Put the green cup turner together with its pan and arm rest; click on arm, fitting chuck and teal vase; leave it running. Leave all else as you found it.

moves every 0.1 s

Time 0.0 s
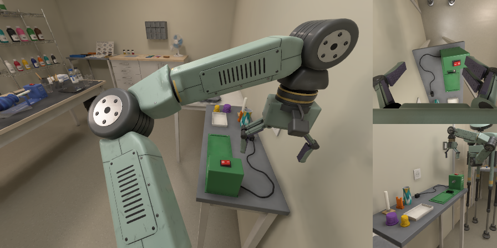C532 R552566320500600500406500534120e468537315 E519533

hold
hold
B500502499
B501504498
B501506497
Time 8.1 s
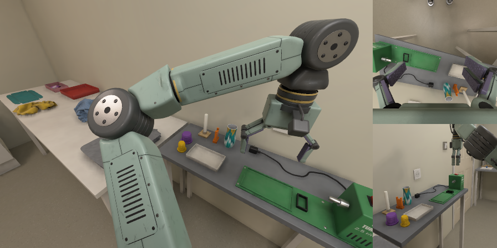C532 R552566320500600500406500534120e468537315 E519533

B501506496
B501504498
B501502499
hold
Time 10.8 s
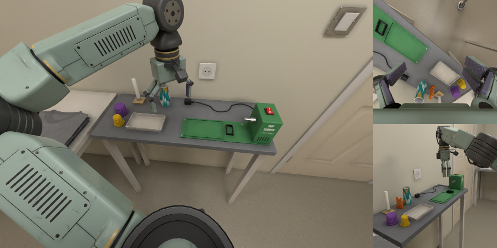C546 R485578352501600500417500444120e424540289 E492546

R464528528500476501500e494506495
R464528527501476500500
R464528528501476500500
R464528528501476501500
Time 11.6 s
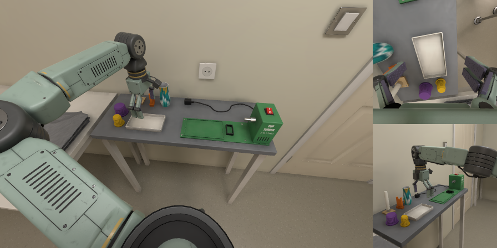C546 R454603375500600499474500403120e421549292 E492546

R485528512500487501500
R494523506501494501500
R499513502501498500500
hold
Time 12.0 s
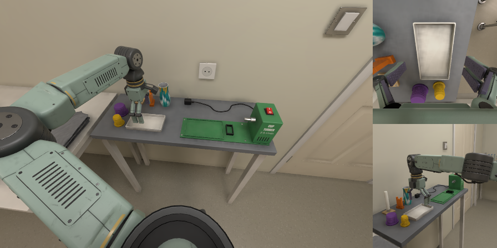C546 R450613379500600500487500401120e421554293 E492546

hold
hold
hold
R500508500
R500517500
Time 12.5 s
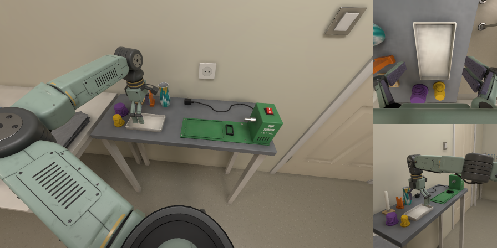C546 R450614379500600500487500401120e421554293 E492546

R500523500
R500523500
R500520500
R500516500
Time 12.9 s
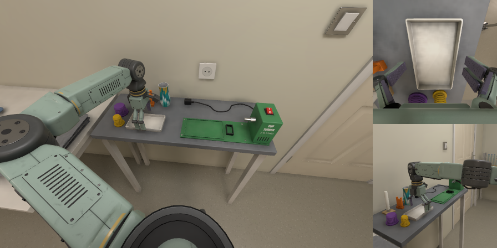C546 R450623379500600500487500401120e420559294 E492546

R500510500
R499506500
R499503500
R500501500
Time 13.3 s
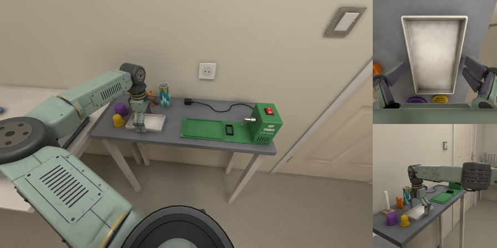C546 R450627379500600500487500401120e419560294 E492546

hold
hold
R500500500500500500477
hold
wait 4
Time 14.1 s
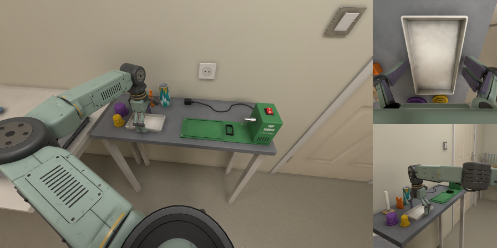C546 R450627379500600500487500401116e419560294 E492546

hold
hold
hold
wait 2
R500500500500500500496
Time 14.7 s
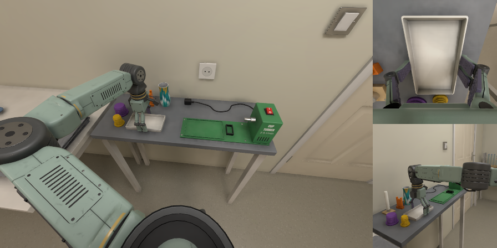C546 R450627379500600500487500401099e419560294 E492546

R502495500
R505485499
R517480497
R534483495
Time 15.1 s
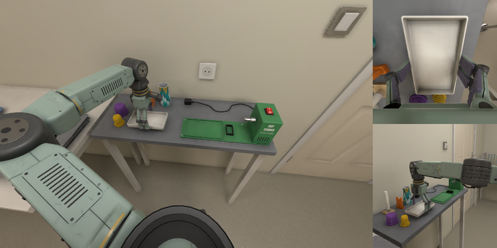C546 R456621378500600500487500401099e420558294 E492546

R546488494
R550492493
R550494493
R551494493
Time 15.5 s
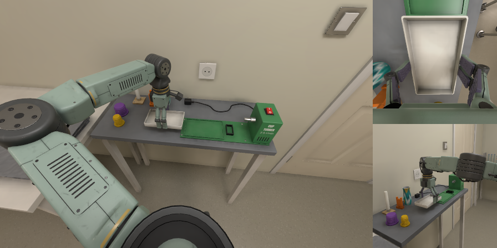C546 R477617375500600500487500401099e425554300 E492546

R550495493500499500500
R550495493
R550494493
R551493493
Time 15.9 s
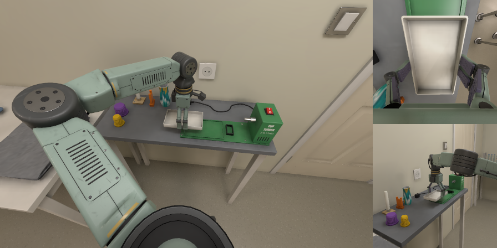C546 R499615371499600500488500401099e433550308 E492546

R550495493
R550498493
R541505494500500499500
R527514496
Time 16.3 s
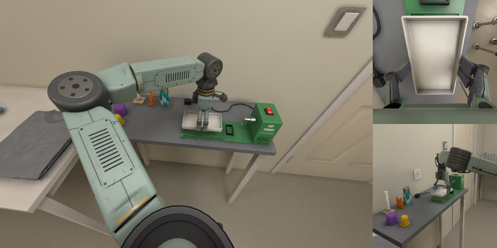C546 R518616369500600500488500401099e443549317 E492546

R512515498
hold
R500501500
hold
hold
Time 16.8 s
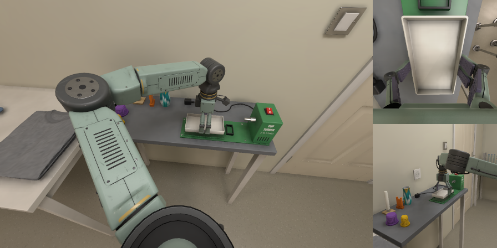C546 R520619368500600500488500401099e445551318 E492546

R500506500
R500512500500500499500
R501513500
R500510500
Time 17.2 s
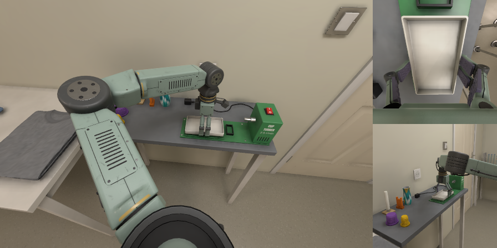C546 R520622368501600500488500401099e444553319 E492546

R500507500
R500506500
hold
hold
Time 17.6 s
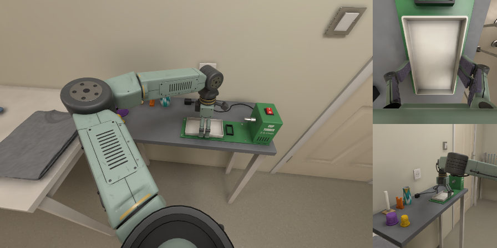C546 R520625368501600500488500401099e444554319 E492546

hold
R500501500500500500520
hold
hold
hold
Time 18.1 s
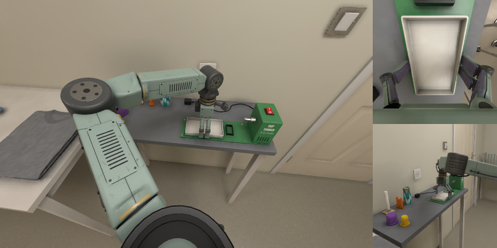C546 R520626368501600500488500401110e444554319 E492546

hold
hold
R499494500
R498484501
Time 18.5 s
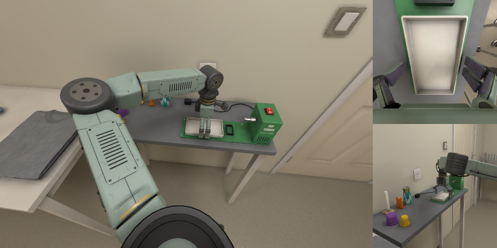C546 R520625368501600500488500401119e444554319 E492546

R492476504501503500500
R484474509502510500500
R474477514504516500500
R467481518505520501500
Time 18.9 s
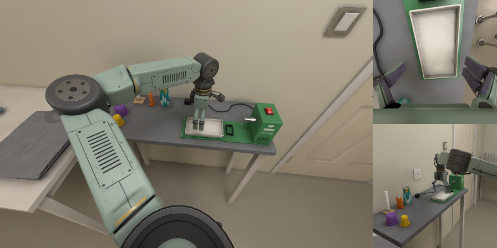C546 R515615371501600502478502402120e441550315 E492546

R462483522506522502500
R459484523506523503500
R457483524506525504500
R456482525507526504500
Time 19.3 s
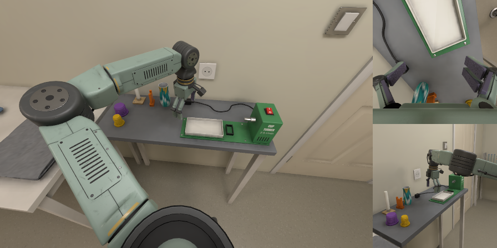C546 R496607382500599512443510418120e434551309 E492546

R457482525507525504500
R457483524506525505500
R457483524506525507500
R458483524507525507500
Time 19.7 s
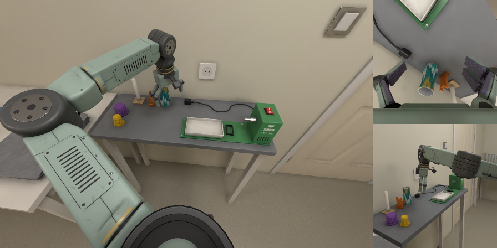C546 R478599392499598521416511446119e429552304 E492546

R457482525507525507500
R459483523506523507500
R461487522506522508500
R465493522506520508500
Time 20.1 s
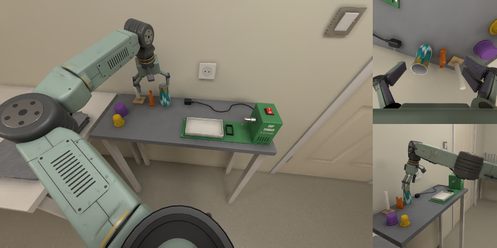C546 R462593402499596529403506476119e427553302 E492546

R474502519504515506500
R485512515502508503500
R494514510501503502500
R499508504501501501500
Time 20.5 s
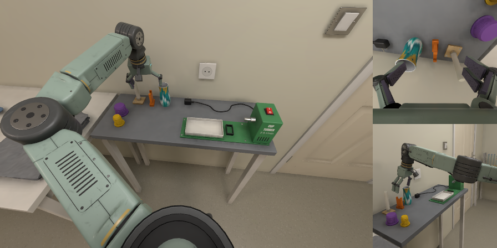C546 R452596409498594534400500495120e427556304 E492546

hold
hold
R500500500
R500500500500500500460
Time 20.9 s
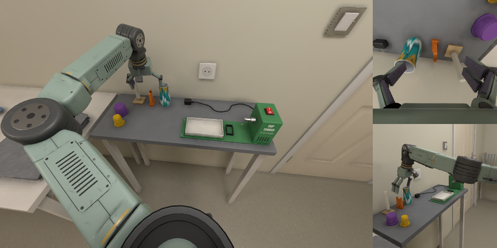C546 R452596409498594534400500495119e427556304 E492546

R500500500500500500460
R500500500500500500460
R500500500500500500460
R500500500500500500460
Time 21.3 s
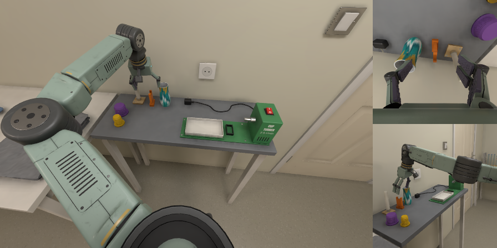C546 R452596409498594534400500495094e427556304 E492546

R500500500500500500460
R500500500500500500460
R500500500500500500460
R500500500500500500461
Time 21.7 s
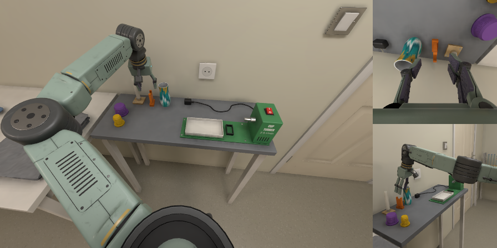C546 R452596409498594534400500495057e427556304 E492546

hold
hold
hold
hold
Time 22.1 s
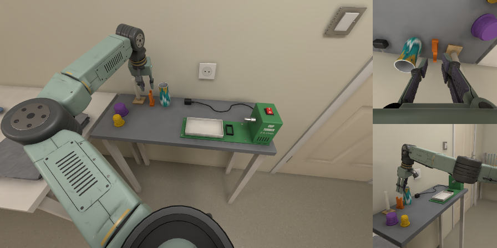C546 R452596409498594534400500495032e427556304 E492546

hold
R500507503
R500518507500501500500
R499529511500502500500
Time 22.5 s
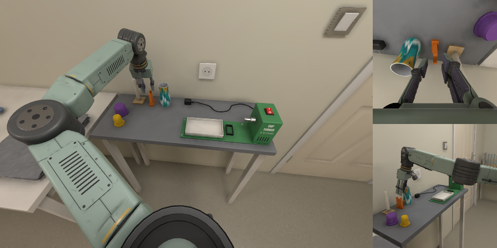C546 R452601412499594534400500496032e427558305 E492546

R499536513500502500500
R499534513500502500500
R499528510
R499520507
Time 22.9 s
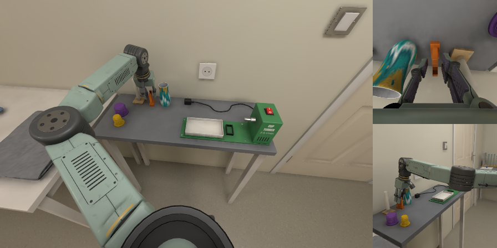C546 R451615416499594534400500498032e429565308 E492546

R499513505
R500507503
hold
hold
hold
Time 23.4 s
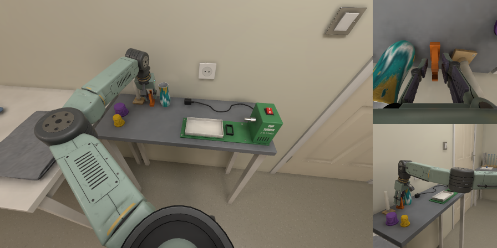C546 R451617417499594534400500498032e429567309 E492546

R500500500500500500468
hold
hold
hold
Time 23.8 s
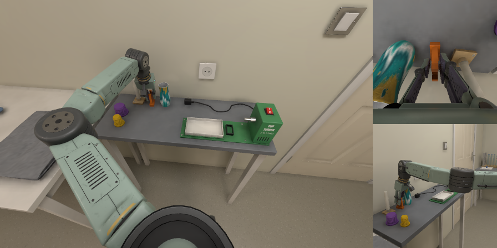C546 R451617417499594534400500498017e429567309 E492546

hold
hold
hold
hold
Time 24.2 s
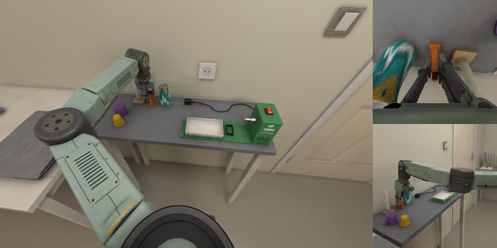C546 R451617417499594534400500498011e429567309 E492546

hold
hold
R500493500
R500483499
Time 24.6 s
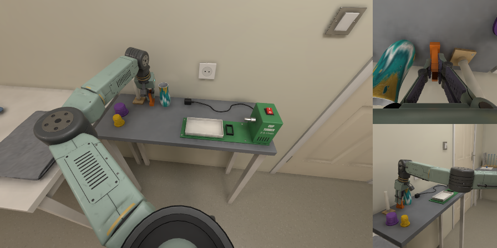C546 R451615417499594534400500498011e429567309 E492546

R503469498
R506455497500501500500
R508448496
R510447495500501500500
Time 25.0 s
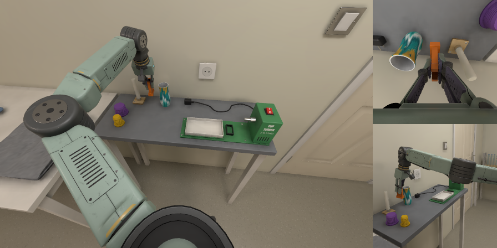C546 R454596416500594534400500499011e431558309 E492546

R510447495500501500500
R510446495500502500500
R513447493
R517451491500501500500
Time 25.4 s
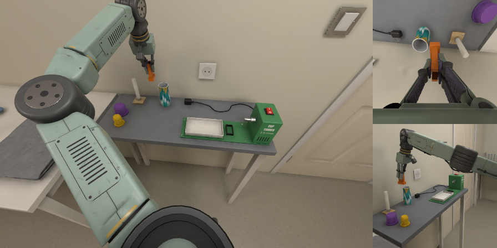C546 R459573413501594534400500501011e436547309 E492546

R524455488500501500500e512482502
R532463483499501500500e510489503
R539473480499501500500e507490500
R543484477500502500500
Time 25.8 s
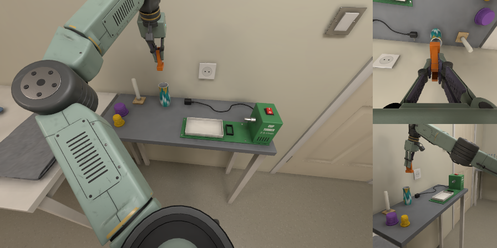C546 R474559405501594534400500503011e440540310 E492546

R546492476
R548497475
R548501475499501500500
R548504475499502500500
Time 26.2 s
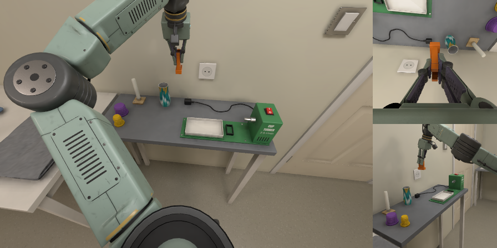C546 R494558394501594534400499505011e441537309 E492546

R546509476e505505508
R546514476500502499500e506514514
R544520477e506513513
R542525478499502500500
